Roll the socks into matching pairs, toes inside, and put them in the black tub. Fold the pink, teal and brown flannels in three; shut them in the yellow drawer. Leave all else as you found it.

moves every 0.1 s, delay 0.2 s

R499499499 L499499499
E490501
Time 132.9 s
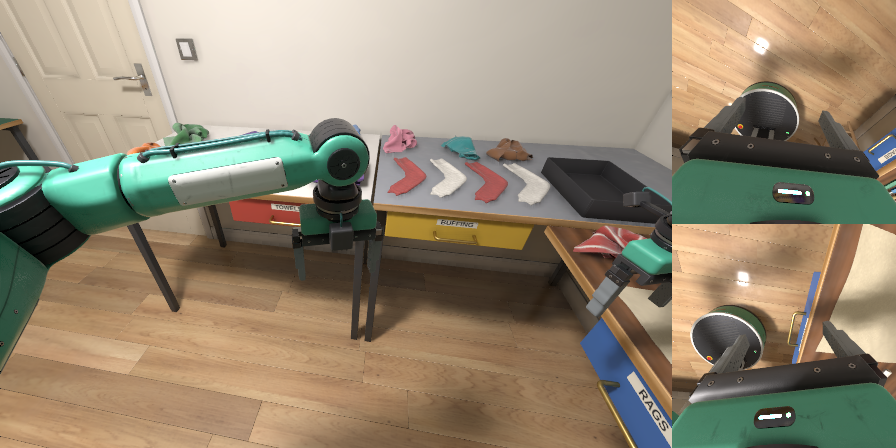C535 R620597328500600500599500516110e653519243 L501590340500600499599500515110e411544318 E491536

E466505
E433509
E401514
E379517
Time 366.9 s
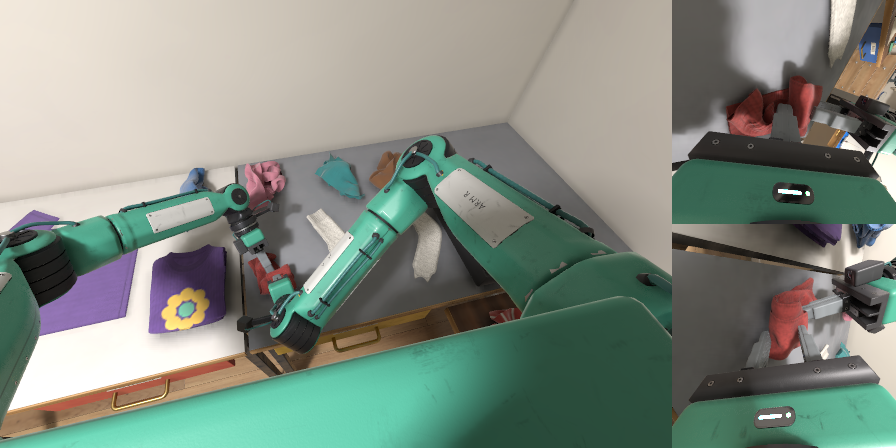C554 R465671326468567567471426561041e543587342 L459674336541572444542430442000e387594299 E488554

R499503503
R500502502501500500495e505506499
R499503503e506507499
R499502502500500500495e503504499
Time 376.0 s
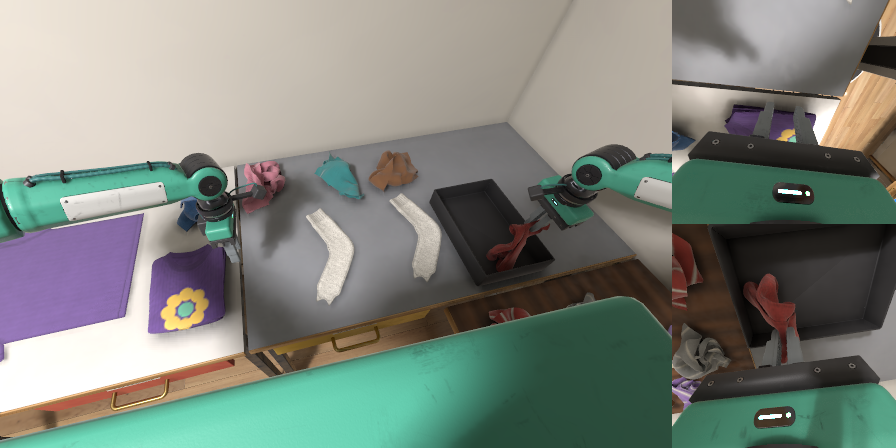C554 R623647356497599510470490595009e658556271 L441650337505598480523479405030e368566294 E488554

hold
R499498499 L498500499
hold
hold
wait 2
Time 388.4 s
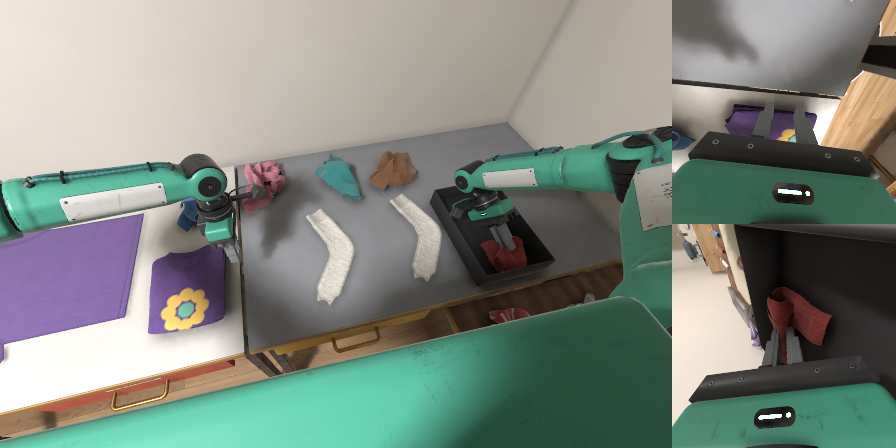C554 R618667350546553428471585544008e619572328 L441650336505598480523479405030e369566293 E488554

hold
hold
hold
R497501500500499499500
R495503501499498499500
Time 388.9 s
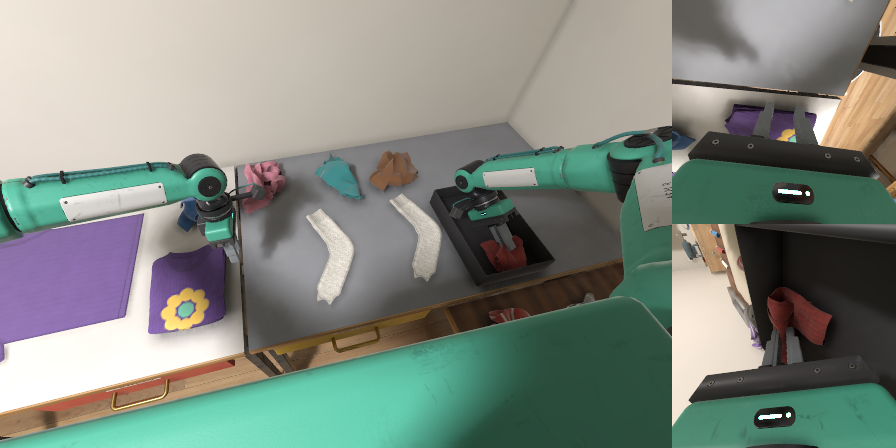C554 R618667350546553429471585544008e619572328 L441650337505598480523479405030e368566293 E488554

R494503501498497499500
R494502500499497499500
R495501499499497499500
R498500499499497499500
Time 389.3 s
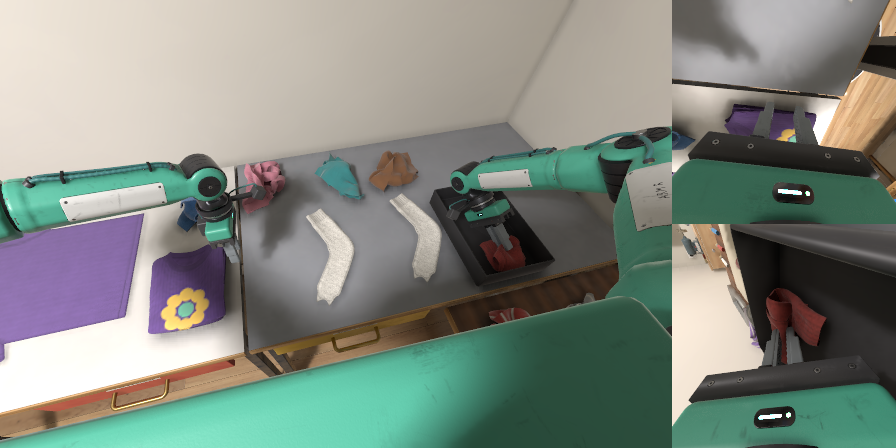C554 R616668351548551429471586542008e617573330 L441650337505598480523479405030e368566293 E488554

hold
R499499499500499500507
R500499498
R500498498500500500509
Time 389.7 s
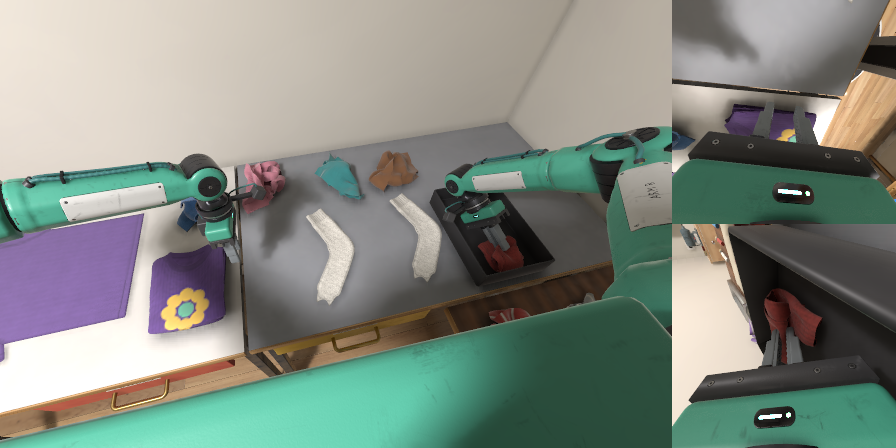C554 R615669351551550430470587540008e615574331 L441650337505598480523479405030e368566293 E488554

R500498498
hold
R498497500501500501500
R496495503502500501503e497496503
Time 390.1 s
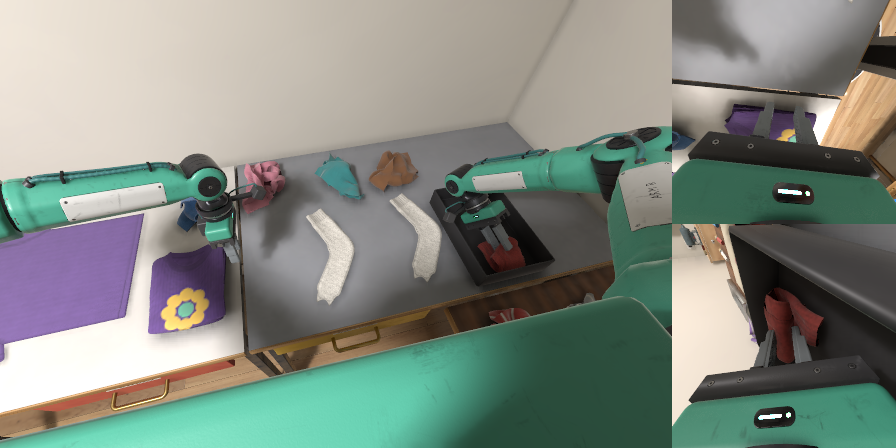C554 R615669351552550431470587540024e616574330 L441650337505598480523479405030e368566293 E488554

R493494507503500502500e495495505
R491492511503500502500
R490491512503500502500
R490490511503500502503
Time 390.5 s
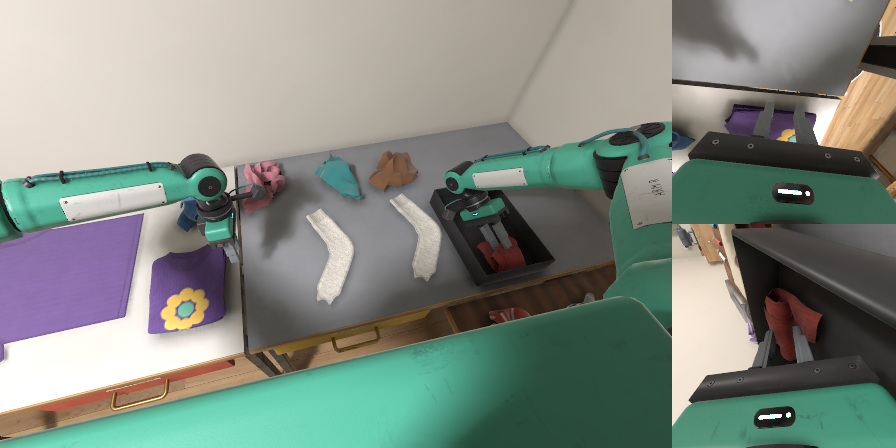C554 R614667353551553432468585542027e616572331 L441650337505598480523479405030e368566293 E488554

R492489509503500502500 L500499499
R495489506504500502500
R497489503506501504500
R499489501509503506500
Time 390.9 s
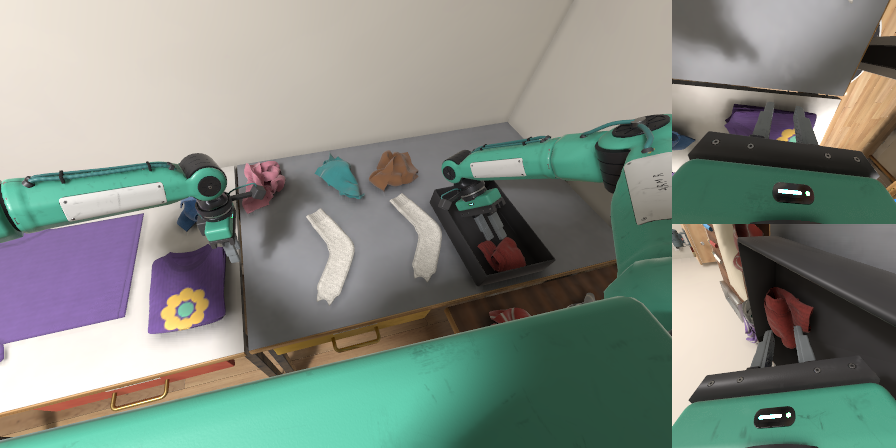C554 R610664358549557434466582546030e615569332 L441650337505598480523479405030e368566293 E488554

R500488500511504507500
R500487500512504508503
R500487500512504508500
R500486500511504507500
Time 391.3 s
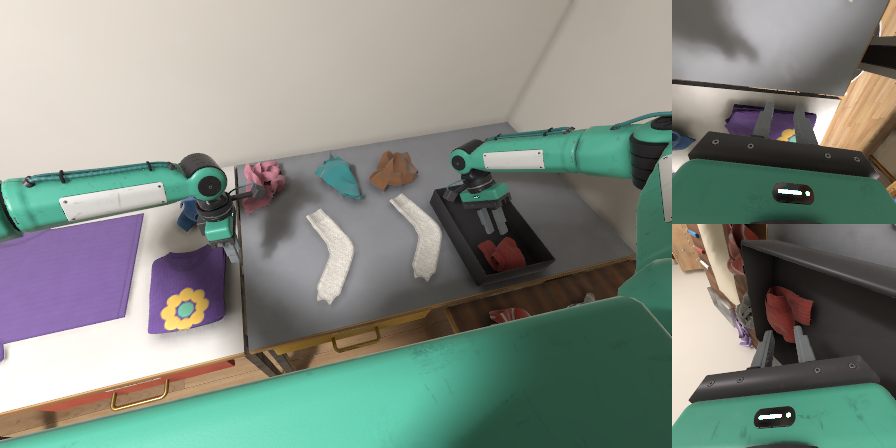C554 R609659359542568440461573557030e623564327 L441650337505598480523479405030e368566293 E488554

R500486499511504507500e519487483
R501485500512504507500
R502484499512504507500
R502484499510503507500
